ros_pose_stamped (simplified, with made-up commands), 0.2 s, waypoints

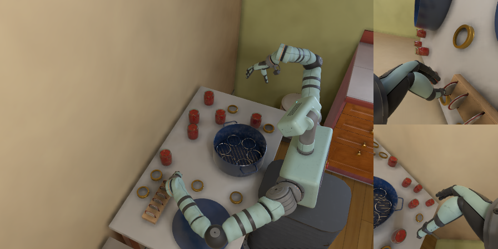R 368 -289 1259, 0 0 -100, 100 0 0, 81, tips 13 -10 103, 18 89 104, 3 90 105. L 595 242 924, 51 0 -86, -1 100 0, 21, tips 13 -23 104, 17 -56 106, 4 -56 105. Base. Camera 105 937 2345, 32 -57 -76, -90 -44 -4
right_pose: {position: {x: 0.3681, y: -0.2885, z: 1.2594}, orientation: {x: 0.707, y: 0.707, z: -0.001, w: 0.001}}
right_gripper: {position: 0.0806}
right_thumb: {thumb_x: 0.0126, thumb_y: -0.0103, thumb_z: 0.1033}
right_index: {index_x: 0.0178, index_y: 0.0890, index_z: 0.1043}
right_middle: {middle_x: 0.0034, middle_y: 0.0896, middle_z: 0.1053}
left_pose: {position: {x: 0.5949, y: 0.2424, z: 0.9244}, orientation: {x: -0.003, y: 0.964, z: 0.000, w: 0.267}}
left_gripper: {position: 0.0210}
left_thumb: {thumb_x: 0.0126, thumb_y: -0.0228, thumb_z: 0.1042}
left_index: {index_x: 0.0174, index_y: -0.0563, index_z: 0.1056}
left_middle: {middle_x: 0.0035, middle_y: -0.0563, middle_z: 0.1050}
base: {forward: 0.0000, left: 0.0000, turn_left: 0.000}

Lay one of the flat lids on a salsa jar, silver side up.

right_pose: {position: {x: 0.3680, y: -0.2884, z: 1.2594}, orientation: {x: 0.707, y: 0.707, z: -0.001, w: 0.001}}
left_pose: {position: {x: 0.5959, y: 0.2423, z: 0.9226}, orientation: {x: -0.002, y: 0.963, z: 0.002, w: 0.269}}
left_gripper: {position: 0.0223}
left_thumb: {thumb_x: 0.0126, thumb_y: -0.0217, thumb_z: 0.1044}
left_index: {index_x: 0.0173, index_y: -0.0568, index_z: 0.1057}
left_middle: {middle_x: 0.0036, middle_y: -0.0566, middle_z: 0.1051}
base: {forward: 0.0000, left: 0.0001, turn_left: 0.000}
